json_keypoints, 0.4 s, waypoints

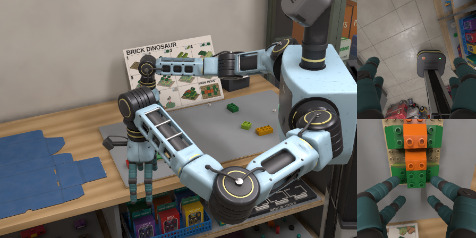R 567 -431 106, 5 3 -100, 94 34 6, 47, tips 19 -33 131, 19 30 131, -19 27 131, -19 -27 131. L 489 228 297, 0 0 -100, 0 -100 0, 112, tips 19 66 131, 19 -66 131, -19 -66 131, -19 66 131. Base. Camera 322 1175 1012, 7 -87 -49, -100 -6 -4
{"right": {"points": [560.2, -434.8, 225.5, 535.3, -442.8, 103.7, 598.1, -420.0, 107.8], "thumb": [19.0, -33.5, 131.2], "index": [18.6, 29.6, 131.3], "middle": [-18.6, 26.7, 130.6], "ring": [-18.6, -26.7, 130.8]}, "left": {"points": [489.5, 228.1, 417.1, 489.3, 162.4, 297.1, 489.2, 294.1, 297.2], "thumb": [18.6, 66.1, 131.0], "index": [18.6, -66.1, 131.0], "middle": [-18.6, -66.1, 131.0], "ring": [-18.6, 66.2, 131.0]}, "base": [0.0, 0.0, 0.000]}

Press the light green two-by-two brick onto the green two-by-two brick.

{"right": {"points": [509.2, -448.3, 256.3, 485.4, -458.8, 134.8, 543.2, -430.9, 138.1], "thumb": [18.9, -30.6, 131.1], "index": [18.6, 30.6, 131.3], "middle": [-18.6, 30.1, 131.1], "ring": [-18.6, -29.2, 131.2]}, "left": {"points": [489.7, 228.6, 416.7, 489.5, 162.8, 296.7, 489.5, 294.5, 296.7]}, "base": [-0.1, -0.1, 0.000]}
